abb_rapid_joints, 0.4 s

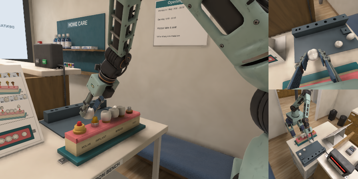R joints -20 36 -49 112 87 29 100, 621 -171 85, 58 -10 -81, -16 -99 1, 43. Torso joints 347. Camera 130 314 315, 49 -85 -20, -86 -50 4
MoveAbsJ [-20.4,36.2,-49.3,111.6,86.9,28.8,99.5], vmax, fine, tool0;
g_MoveTo 42.5;
Set_torso [347.1];

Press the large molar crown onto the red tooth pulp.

MoveAbsJ [-36.6,23.1,-57.0,121.9,73.3,22.4,111.4], vmax, fine, tool0;
g_MoveTo 32.9;
